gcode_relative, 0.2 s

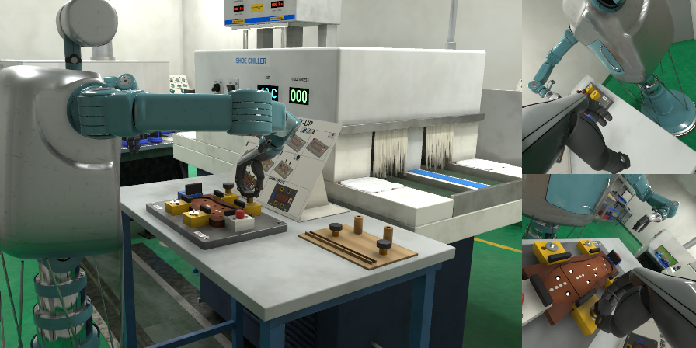R 483 -159 84, 0 -1 -100, -26 97 -1, 23, tips 15 28 124, 24 67 125, 7 65 124. L 315 321 153, 0 0 -100, 18 98 0, 64, tips 15 -7 124, 21 -87 126, 4 -86 125. Base. Camera -230 -1279 442, 54 81 -23, 83 -55 1

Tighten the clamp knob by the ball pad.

T1 G91 G1 X-0.5 Y-0.4 Z0.9 A-0.1 B-0.2 C-18.9 S8.4
T2 G91 G1 X0.0 Y0.0 Z0.0 A0.0 B0.0 C0.0 S64.6
